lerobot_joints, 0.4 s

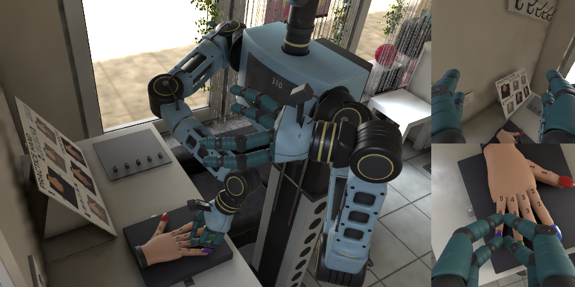R joints 76 -12 -107 89 -123 92 39, 365 106 980, 39 -16 -91, -39 -92 0, 0, tips 19 -6 130, 19 7 130, -19 6 131, -19 -7 131. L joints 39 34 28 129 -86 90 -86, 411 232 1451, 61 -79 -10, -78 -62 11, 112, tips 19 66 131, 19 -66 131, -19 -66 131, -19 66 131. Torso joints 841. Base. Camera 695 618 1804, -44 -63 -63, -85 53 6
{"right_j1.pos": 76.4, "right_j2.pos": -12.0, "right_j3.pos": -106.7, "right_j4.pos": 89.0, "right_j5.pos": -123.2, "right_j6.pos": 91.7, "right_j7.pos": 39.4, "right_grip.pos": 0, "right_thumb_x.pos": 18.6, "right_thumb_y.pos": -5.8, "right_thumb_z.pos": 130.4, "right_index_x.pos": 18.6, "right_index_y.pos": 7.2, "right_index_z.pos": 130.4, "right_middle_x.pos": -18.6, "right_middle_y.pos": 6.0, "right_middle_z.pos": 130.6, "right_ring_x.pos": -18.6, "right_ring_y.pos": -6.8, "right_ring_z.pos": 130.9, "left_j1.pos": 38.7, "left_j2.pos": 33.5, "left_j3.pos": 27.8, "left_j4.pos": 129.4, "left_j5.pos": -85.6, "left_j6.pos": 90.4, "left_j7.pos": -85.8, "left_grip.pos": 100, "left_thumb_x.pos": 18.6, "left_thumb_y.pos": 66.1, "left_thumb_z.pos": 131.0, "left_index_x.pos": 18.6, "left_index_y.pos": -66.2, "left_index_z.pos": 131.0, "left_middle_x.pos": -18.6, "left_middle_y.pos": -66.2, "left_middle_z.pos": 131.0, "left_ring_x.pos": -18.6, "left_ring_y.pos": 66.2, "left_ring_z.pos": 131.0, "t1.pos": 840.6, "forward.pos": 0.0, "left.pos": 0.0, "turn_left.pos": 0.0}

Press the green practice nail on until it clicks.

{"right_j1.pos": 76.9, "right_j2.pos": -7.8, "right_j3.pos": -110.8, "right_j4.pos": 99.1, "right_j5.pos": -126.9, "right_j6.pos": 88.7, "right_j7.pos": 38.2, "right_grip.pos": 0, "right_thumb_x.pos": 18.6, "right_thumb_y.pos": -3.1, "right_thumb_z.pos": 129.3, "right_index_x.pos": 18.6, "right_index_y.pos": 3.4, "right_index_z.pos": 129.3, "right_middle_x.pos": -18.6, "right_middle_y.pos": 2.1, "right_middle_z.pos": 128.8, "right_ring_x.pos": -18.6, "right_ring_y.pos": -2.4, "right_ring_z.pos": 129.2, "left_j1.pos": 38.5, "left_j2.pos": 33.5, "left_j3.pos": 27.9, "left_j4.pos": 129.3, "left_j5.pos": -85.6, "left_j6.pos": 90.5, "left_j7.pos": -86.0, "left_grip.pos": 100, "left_thumb_x.pos": 18.6, "left_thumb_y.pos": 66.1, "left_thumb_z.pos": 131.0, "left_index_x.pos": 18.6, "left_index_y.pos": -66.2, "left_index_z.pos": 131.0, "left_middle_x.pos": -18.6, "left_middle_y.pos": -66.2, "left_middle_z.pos": 131.0, "left_ring_x.pos": -18.6, "left_ring_y.pos": 66.2, "left_ring_z.pos": 131.0, "t1.pos": 840.8, "forward.pos": 0.1, "left.pos": -0.2, "turn_left.pos": 0.0}
